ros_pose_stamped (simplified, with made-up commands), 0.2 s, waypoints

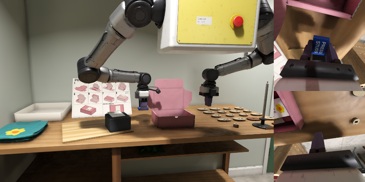R 313 -225 141, 0 0 -100, 1 -100 0, 0. L 378 157 114, 0 0 -100, -100 -2 0, 39. Base. Camera -618 324 366, 98 -13 -15, -13 -99 1
right_pose: {position: {x: 0.3126, y: -0.2250, z: 0.1408}, orientation: {x: 1.000, y: 0.007, z: 0.000, w: 0.002}}
right_gripper: {position: 0.0000}
left_pose: {position: {x: 0.3775, y: 0.1569, z: 0.1143}, orientation: {x: 0.712, y: -0.702, z: -0.001, w: 0.000}}
left_gripper: {position: 0.0391}
base: {forward: 0.0000, left: 0.0000, turn_left: 0.000}

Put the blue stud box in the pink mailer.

right_pose: {position: {x: 0.3127, y: -0.2250, z: 0.1409}, orientation: {x: 1.000, y: 0.007, z: 0.001, w: 0.002}}
left_pose: {position: {x: 0.3827, y: 0.0933, z: 0.1143}, orientation: {x: 0.713, y: -0.701, z: 0.000, w: 0.001}}
left_gripper: {position: 0.0367}
